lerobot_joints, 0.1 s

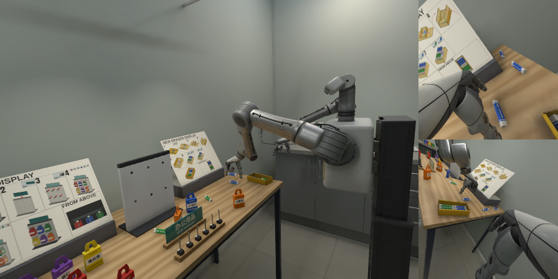R joints 45 114 -63 121 136 -25 -34, 482 -474 126, 5 20 -98, 86 49 15, 61, tips 10 -2 134, 16 104 135, 7 47 80, -11 43 71. L joints 112 16 -125 93 62 -45 119, 683 -104 60, 0 0 -100, -100 3 0, 68, tips 9 7 134, 16 -108 135, 7 -47 80, -11 -44 71. Torso joints 699. Base. Camera 1 1124 553, 57 -81 -17, -82 -56 -7
{"right_j1.pos": 44.7, "right_j2.pos": 113.7, "right_j3.pos": -63.1, "right_j4.pos": 120.7, "right_j5.pos": 136.3, "right_j6.pos": -24.7, "right_j7.pos": -34.2, "right_grip.pos": 59, "right_thumb_x.pos": 10.0, "right_thumb_y.pos": -1.8, "right_thumb_z.pos": 133.7, "right_index_x.pos": 16.4, "right_index_y.pos": 103.5, "right_index_z.pos": 135.5, "right_middle_x.pos": 7.0, "right_middle_y.pos": 47.2, "right_middle_z.pos": 80.1, "right_ring_x.pos": -10.7, "right_ring_y.pos": 43.2, "right_ring_z.pos": 71.0, "left_j1.pos": 112.0, "left_j2.pos": 15.9, "left_j3.pos": -124.6, "left_j4.pos": 93.4, "left_j5.pos": 62.5, "left_j6.pos": -44.6, "left_j7.pos": 119.1, "left_grip.pos": 65, "left_thumb_x.pos": 9.2, "left_thumb_y.pos": 6.7, "left_thumb_z.pos": 133.5, "left_index_x.pos": 15.8, "left_index_y.pos": -108.1, "left_index_z.pos": 135.3, "left_middle_x.pos": 6.7, "left_middle_y.pos": -46.5, "left_middle_z.pos": 80.4, "left_ring_x.pos": -10.8, "left_ring_y.pos": -43.7, "left_ring_z.pos": 70.8, "t1.pos": 699.1, "forward.pos": 0.0, "left.pos": 0.0, "turn_left.pos": 0.0}

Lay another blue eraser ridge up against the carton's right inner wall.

{"right_j1.pos": 44.7, "right_j2.pos": 113.6, "right_j3.pos": -63.1, "right_j4.pos": 120.6, "right_j5.pos": 136.2, "right_j6.pos": -24.7, "right_j7.pos": -34.2, "right_grip.pos": 59, "right_thumb_x.pos": 9.7, "right_thumb_y.pos": -1.6, "right_thumb_z.pos": 134.1, "right_index_x.pos": 16.4, "right_index_y.pos": 104.0, "right_index_z.pos": 135.6, "right_middle_x.pos": 7.0, "right_middle_y.pos": 47.2, "right_middle_z.pos": 80.2, "right_ring_x.pos": -10.7, "right_ring_y.pos": 43.1, "right_ring_z.pos": 71.0, "left_j1.pos": 110.9, "left_j2.pos": 15.2, "left_j3.pos": -124.7, "left_j4.pos": 92.4, "left_j5.pos": 62.1, "left_j6.pos": -44.9, "left_j7.pos": 119.6, "left_grip.pos": 64, "left_thumb_x.pos": 9.3, "left_thumb_y.pos": 4.7, "left_thumb_z.pos": 133.5, "left_index_x.pos": 15.8, "left_index_y.pos": -106.1, "left_index_z.pos": 135.3, "left_middle_x.pos": 6.7, "left_middle_y.pos": -46.6, "left_middle_z.pos": 79.6, "left_ring_x.pos": -10.8, "left_ring_y.pos": -43.7, "left_ring_z.pos": 70.7, "t1.pos": 699.0, "forward.pos": 0.0, "left.pos": -0.1, "turn_left.pos": 0.0}
